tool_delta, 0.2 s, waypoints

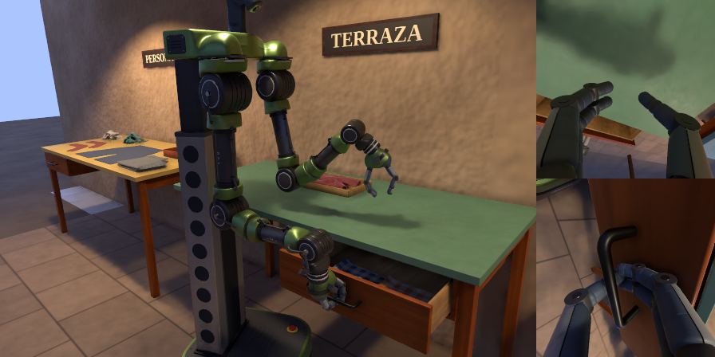R 184 661 1047, 50 70 51, 50 -71 50, 0, tips 0 -10 144, 12 -3 142, -12 -3 143. L 387 428 1344, 13 99 -11, 96 -15 -25, 34, tips 0 26 146, 12 -25 147, -12 -26 147. Base. Camera 1355, -1 26 96, 100 4 0

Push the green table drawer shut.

R499530525501500500500t500518492i500498498m500495497 L501500500500500500501i500500500m500499500 B500500500
